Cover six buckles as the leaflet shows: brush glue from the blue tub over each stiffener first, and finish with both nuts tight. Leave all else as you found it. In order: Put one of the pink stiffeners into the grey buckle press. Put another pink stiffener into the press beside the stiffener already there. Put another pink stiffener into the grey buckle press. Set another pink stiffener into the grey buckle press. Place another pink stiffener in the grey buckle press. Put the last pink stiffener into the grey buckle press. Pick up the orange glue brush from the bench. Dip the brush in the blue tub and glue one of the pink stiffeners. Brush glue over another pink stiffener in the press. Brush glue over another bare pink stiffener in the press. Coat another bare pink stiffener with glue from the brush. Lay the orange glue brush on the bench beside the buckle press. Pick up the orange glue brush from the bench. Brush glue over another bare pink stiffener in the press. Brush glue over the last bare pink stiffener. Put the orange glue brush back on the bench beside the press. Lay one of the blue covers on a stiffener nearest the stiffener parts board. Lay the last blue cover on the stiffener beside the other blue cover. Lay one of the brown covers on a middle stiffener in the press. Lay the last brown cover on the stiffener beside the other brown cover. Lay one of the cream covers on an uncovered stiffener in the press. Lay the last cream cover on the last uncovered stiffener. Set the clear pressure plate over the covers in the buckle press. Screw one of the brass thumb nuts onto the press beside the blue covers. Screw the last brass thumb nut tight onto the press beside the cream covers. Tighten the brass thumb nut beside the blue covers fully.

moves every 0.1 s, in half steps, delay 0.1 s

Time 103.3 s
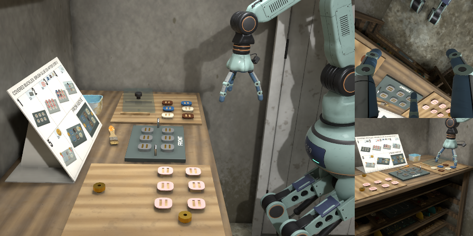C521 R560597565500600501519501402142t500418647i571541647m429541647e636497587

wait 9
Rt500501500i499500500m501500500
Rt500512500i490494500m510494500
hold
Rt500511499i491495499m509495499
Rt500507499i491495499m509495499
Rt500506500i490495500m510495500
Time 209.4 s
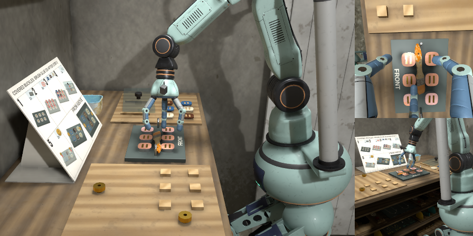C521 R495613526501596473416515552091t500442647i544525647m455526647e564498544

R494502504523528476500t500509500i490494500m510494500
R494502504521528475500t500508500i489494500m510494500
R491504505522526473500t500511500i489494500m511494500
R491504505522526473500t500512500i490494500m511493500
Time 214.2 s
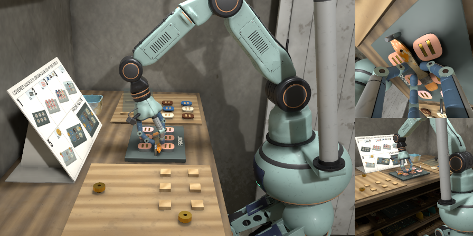C521 R491627529535594502453516587025t500479646i520512647m484509646e537514539

Rt500517491i476486485m519489488
Rt500516492i476485485
Rm512497493
Rm510499495
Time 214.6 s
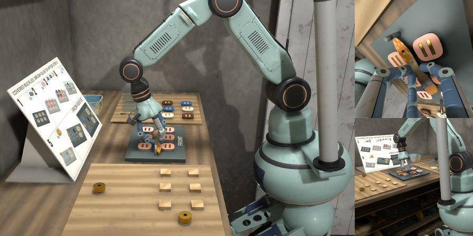C521 R491627529535594502453516587012t500486643i517513646m494498639e537514539

Rt500512494i477484486m510500496
hold
R500498500t500511495i479484487m508501497
R500494500t500510495i479485488
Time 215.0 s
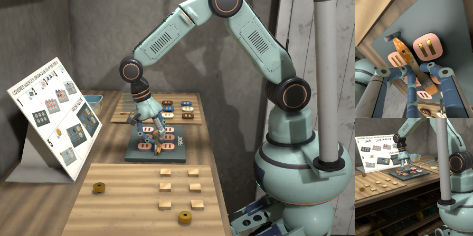C521 R491627529535594502453516587012t500486644i517513646m494498639e537514539

R500492500t500509496i481486489m506502498
R500490500t500508496i482486490m505503499
R502488501t500507497i484487491m504504499
R503486499t500506497i485487492m503504500
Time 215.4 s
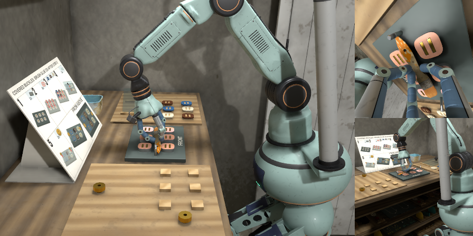C521 R492625529535594502453516587012t500486644i517514646m494498640e538513539

R503486499t500503498i488489493m503505500
R501488498t500501499i491491495m501506501
R500490500t500500499i493492496m500507502
R500492500t500500499m500507502
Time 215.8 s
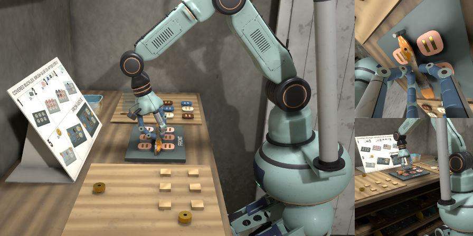C521 R492622529535594502453516587012t500487644i515512646m491499641e540512539

Rt500501499i492493496m501505500
Rt500504498i489492494m505502498
Rt500507497i487491493m508500496
Rt500509496i484490491m511498494
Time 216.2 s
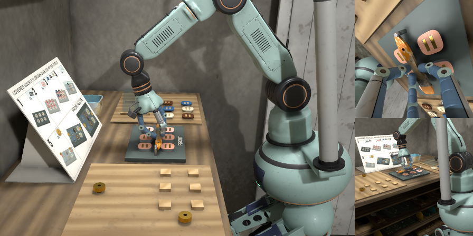C521 R492621529535594502453516587014t500485644i515510645m489502643e540512539

R499498506i484489491
R499492515
R487488523499500502500i485490491m509500495
R466488524499500506500t500506497i486491492m508502497
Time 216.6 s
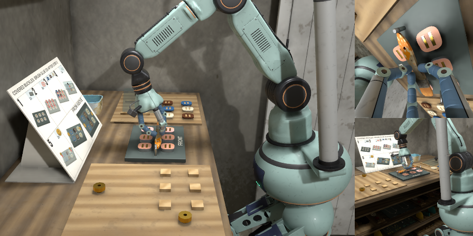C521 R492620531535594502453516587011t500488643i515510645m490499641e541511540

R450492520498500508500t500504498i489491493m507503497
R439494517496498509500t500503499i490491495m507504498
R435496515496498509500t500502499i491491495m507505498
R434496513497498510500i492491495
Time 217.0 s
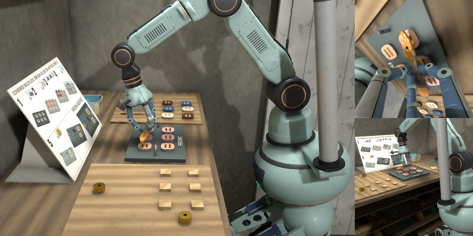C521 R480618536530596500452515586011t500488643i514511645m489499642e538514541

R434496513497498512500t500501499i492492496m505506499
R434496513497498512500t500500499i493492496
R434498513497498512500i494493497m504506500
R434502513497498512500i493493496m506505499
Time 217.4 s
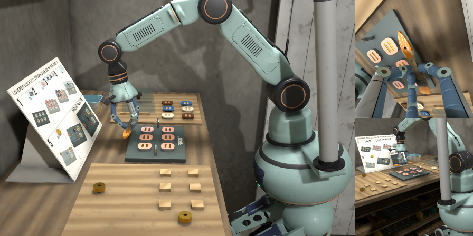C521 R465618539522597498449514585012t500487643i515509645m489500642e531519543

R443516512496498509500t500505498i488493494m509501496
R456536508t500506498i486492493m511499495
R472548502t500508497i484491492
R485546499
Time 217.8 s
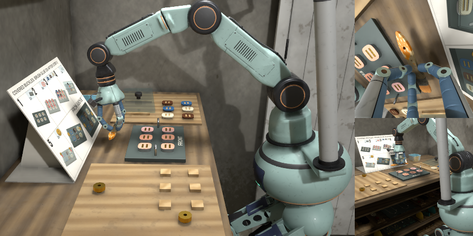C521 R454623541518598496448513584011t500488643i515509645m489500642e524527544

R493536501t500504498i487491493m508502497
R499526502t500502499i490492495m506505499
R502518501t500499500i493493496m504507500
Rt500498501i495493497m503508501
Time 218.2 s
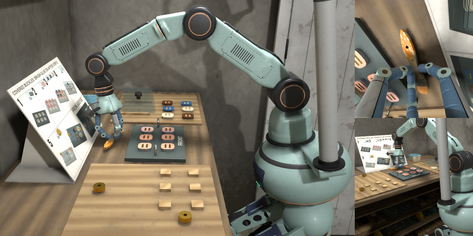C521 R452631541518598496448513584011t500489643i514510645m489499642e521532544

Rt500498501i496494498m502509501
Ri496495498m502507500
Ri495497498m501504500
Rt500498500i496498498m499504501
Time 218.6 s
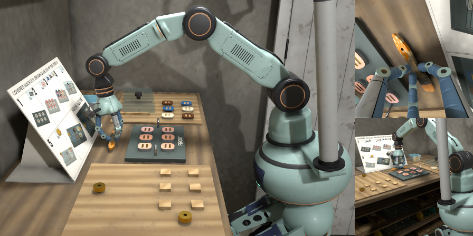C521 R453631541518598496448513584014t500485645i516509646m489504644e521532544

Rt500491501i503502499m492508502
Rt500482502i512507501m484512503
Rt500482502i514508501m482512503
Ri512507501m487508501
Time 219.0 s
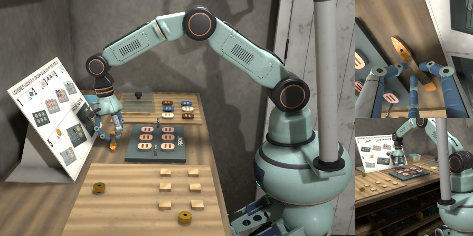C521 R453631541518598496448513584035t500473646i522513646m479512646e521532544

hold
hold
hold
hold
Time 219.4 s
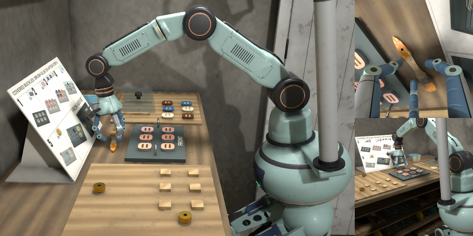C521 R453631541518598496448513584055t500465647i531518647m469518646e521532544

hold
R500488500502502501500
R500468500502506501500
R512452499501516503500
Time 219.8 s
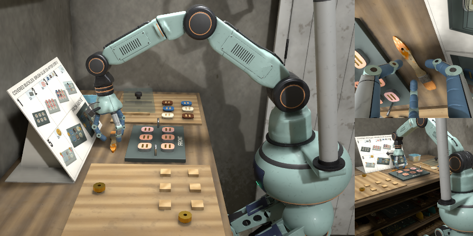C521 R452629541517598496449512585055t500465647i531518647m469518646e521531544

R534444499501532507500
R561456498503540508500
R586478497505542509500
R598496494505542507500
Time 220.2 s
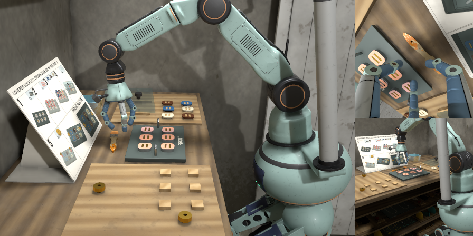C521 R462619540511599494470509595055t500465647i531518647m469518646e531520544

R603500494506540505500
R602502496506540505500
R600502495506540505500
R589502496507536503500
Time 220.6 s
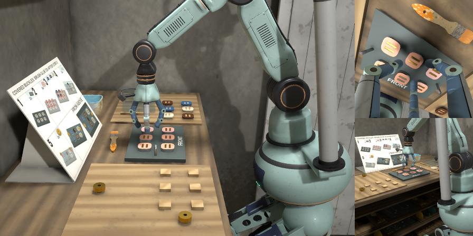C521 R484619539503600497500503600055t500465647i531518647m469518646e550505544

R573506495505534503500
R550514497504528502500
R527522500504518500500
R510520498503510499500
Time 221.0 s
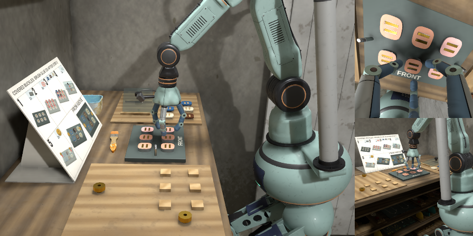C521 R498621539500600500523500597055t500465647i531518647m469518646e562499543

R503510499
hold
hold
hold
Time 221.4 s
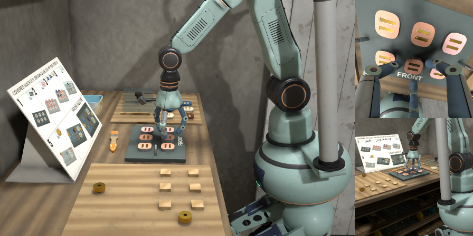C521 R499623538500600501526499597055t500465647i531518647m469518646e561499543

R500502500500484500500
R500502500500468500500
R500502500500454500500
R501504498501442498500
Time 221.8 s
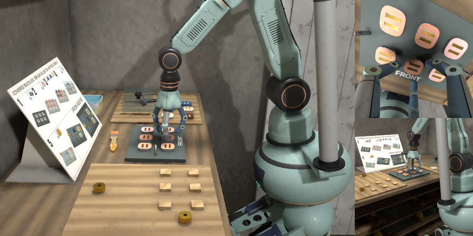C521 R499623538500600501510499599055t500465647i531518647m469518646e561499543

R503504499501436498500
R502504501500438500500
R502504501500444500500
R501506498501454498500
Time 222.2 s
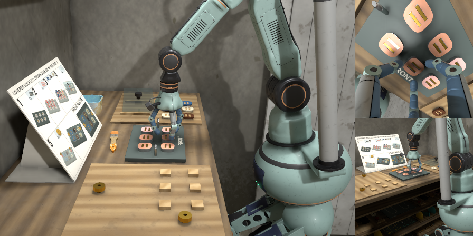C521 R499624538500600501464499593055t500465647i531518647m469518646e561500543

R501516498501474498500
R500524500500490500500
R499518502
hold
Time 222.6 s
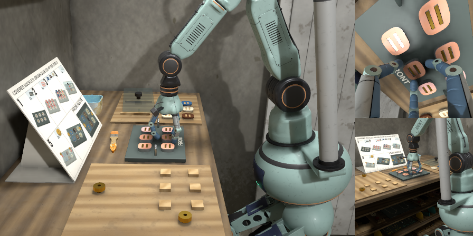C521 R499628538501600502448499586055t500465647i531518647m469518646e558501543

hold
hold
Rt500506499i496497500m504498500
hold
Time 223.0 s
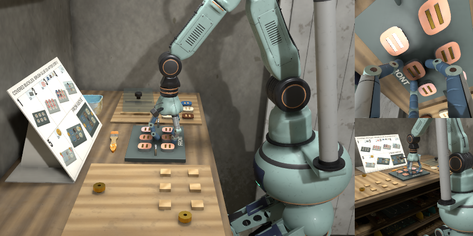C521 R499628538501600502449499586055t500465647i531518647m469518646e558501543

Ri496497500m504498500
Rt500501500m501499500
Rt500504499i495497498m505497498
Rt500505499i494497498m506497498
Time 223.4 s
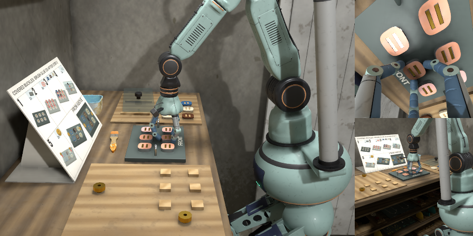C521 R499628538501600502449499586046t500469647i527515647m473516646e558501543

Rt500507498i493497498m507496498
Rm505497499
hold
hold
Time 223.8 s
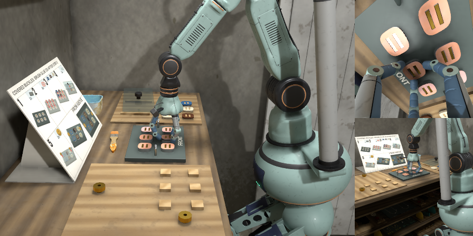C521 R499628538501600502449499586043t500471646i525515646m475515646e558501543

Rt500503499i497498499m502498499
Rt500499500i500499500m501500500
Rt500498500i502501500m498501500
Rt500497500i503502500m497502500
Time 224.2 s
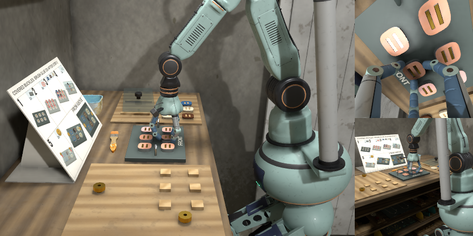C521 R499628538500600502449499586044t500469646i526515646m474515646e558501543

hold
Rt500498500m499501500
Ri501501500m499500500
Rt500499500i501501500
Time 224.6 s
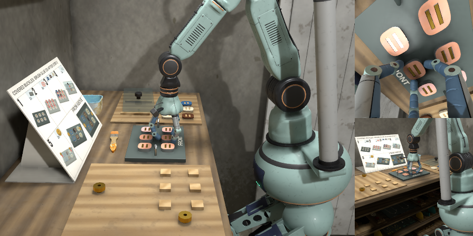C521 R499628538500600502449499586050t500467646i529516646m472517646e558501543

Rt500499500
hold
hold
R500476500500494500500m499501500
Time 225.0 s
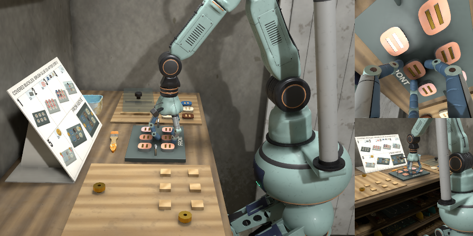C521 R499628538500600502449499586052t500466646i529517646m471517646e558501543

R498452499500486500500
R487442496500472500500
R471444491500462500500
R465462490500468500500
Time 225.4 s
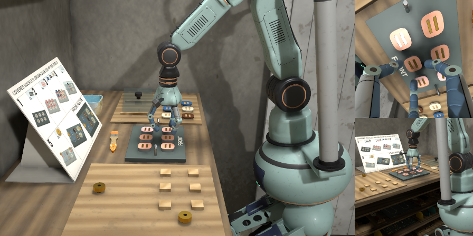C521 R497618538500600502436499577053t500466646i529517646m470517646e563499543

R470482492500478500500
R482494496500488500500
hold
hold
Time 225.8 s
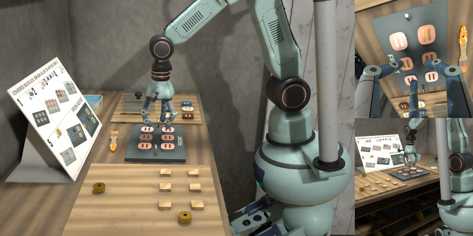C521 R492614536500600502426499567053t500466646i529517646m470518646e562499543

R500500500
Ri501500500
Rt500493502i506504502m494503502
Rt500482504i520511504m481511504
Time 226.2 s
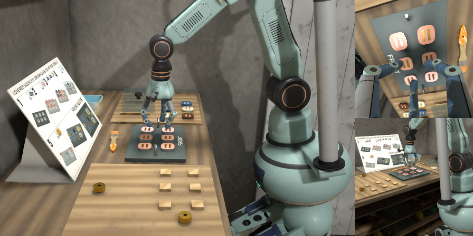C521 R492614536500600502426499567053t500465646i530517646m470518646e562499543

Rt500461502i531518502m467518502
Rt500460498i531518499m467519499
Rt500474497i525514496m475514496
Rt500487497
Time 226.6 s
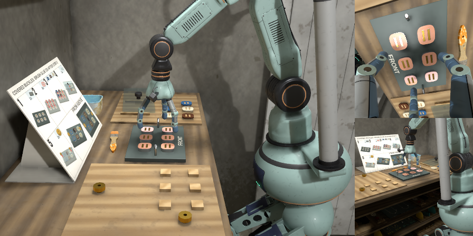C521 R492614536500600502426499567129t500425649i561535649m437536649e562499543

Rt500494498i507504498
Rt500496499
hold
R498500499500498500500t500507500i495497500m506497500
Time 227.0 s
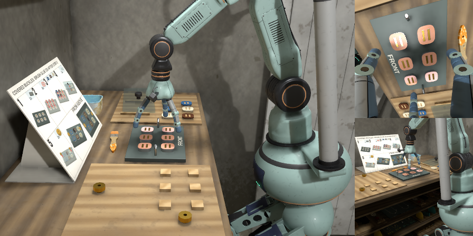C521 R492614536500600502426499567142t500417646i571541646m429541646e562499543

R494500499500494500500t500514500i489494500m511494500
R486500498498488499500m511494500
R482502496498486499500t500510500i490495500m510494500
R482502496498486499500t500506500i490494500m510494500
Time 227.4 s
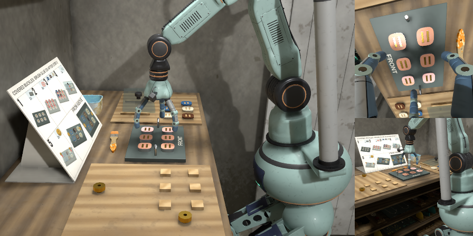C521 R490614536500600501422499562124t500430647i561535647m440535647e560500543

R484502497499486497500t500505500i490494500m510494500
R484500497501484498500t500505500i490494500m510494500
R484502497500484500500t500506500i490494500m510494500
R482502496498486499500t500508500i490494500m510494500
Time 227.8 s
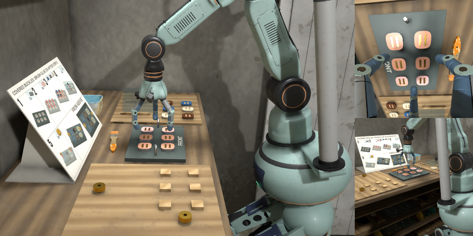C521 R486615535501600501415501553101t500437647i549528647m452528647e557501542

R482502496498486499500t500509500i490494499m510494498
R482502496498484499500t500509500i490494495m510494494
R482502496498484499500t500509500i490494491m510494490
R482500496500486500500t500509500i490494488m508496491
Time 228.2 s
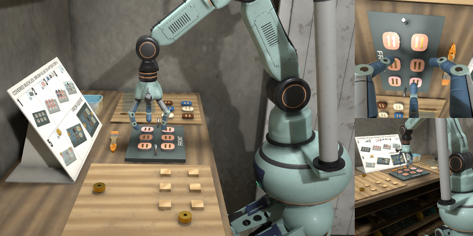C521 R482615534502600500410502543075t500447647i537521644m464520643e553503542

R484500497501486498500t500511495i496498494
R484502497499486497500t500512491i497498494m503498495
R482502496498486499500t500511489i499499498m502499497
R482502496500484500500t500508494i497498498m502499498
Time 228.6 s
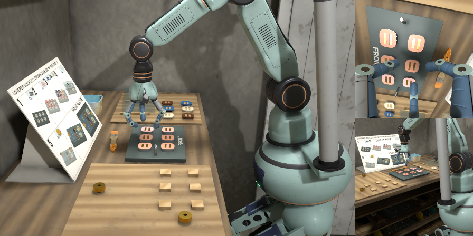C521 R478615533504600500406503533054t500462641i529517634m471517634e550505541

R484502497501484498500t500504501i494497497m505497497
R482500496499486497500t500500501i500500499m500500499
R482502496498486499500t500501497i501501500m499500500
R482502496500484500500
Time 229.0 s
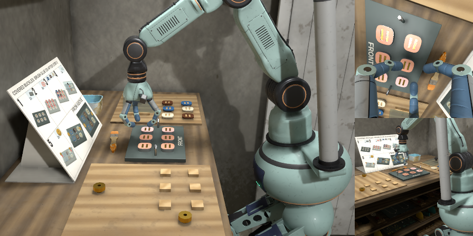C521 R474616532505600500403505522046t500466638i526515632m474515632e546507541

R482500496501484498500
R482500496499486497500
R484502497498486499500t500500499
R484502497500486500500
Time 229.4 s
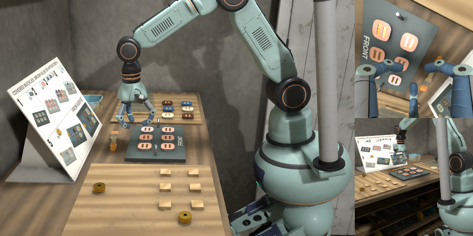C521 R471616532506600500401506510048t500468634i528516633m472516633e543510540

R482502496501484498500
R482502496501484498500
R482502496498486499500
R484502497498486499500
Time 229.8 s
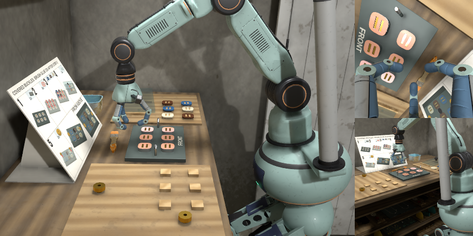C521 R467616531507600501400507499048t500468633i528516633m472516633e540512540

R484500497501486498500
R484500497501486498500
R490502497
R497500501500498500500
